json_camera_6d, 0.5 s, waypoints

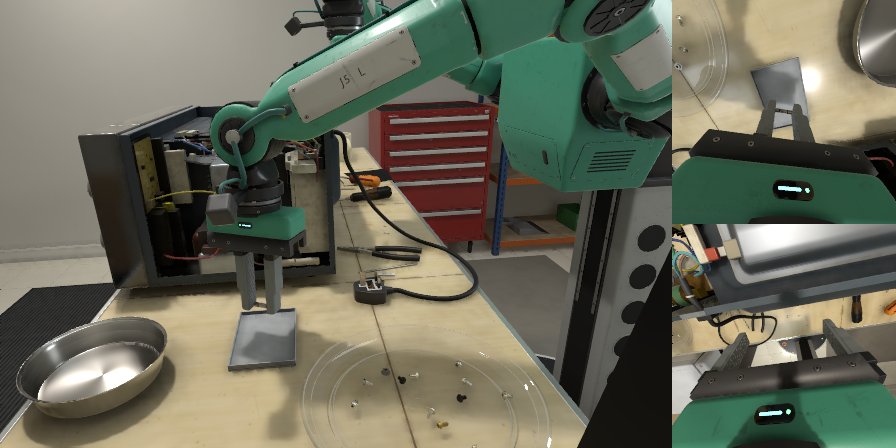R 20 -219 807, 4 94 35, -8 -34 94, 110. L -95 97 546, 1 96 29, -94 -9 33, 24. Camera 336, -4 -94 -35
{"right": {"position": [0.020, -0.219, 0.807], "rotation": [-0.996, 0.066, -0.064, -0.083, -0.345, 0.935], "gripper": 0.110}, "left": {"position": [-0.095, 0.097, 0.546], "rotation": [-0.344, 0.271, -0.899, -0.939, -0.090, 0.332], "gripper": 0.024}}

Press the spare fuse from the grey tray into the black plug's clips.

{"right": {"position": [0.020, -0.218, 0.807], "rotation": [-0.996, 0.065, -0.064, -0.083, -0.344, 0.935], "gripper": 0.110}, "left": {"position": [-0.047, 0.074, 0.552], "rotation": [-0.603, 0.255, -0.756, -0.798, -0.177, 0.576], "gripper": 0.019}}
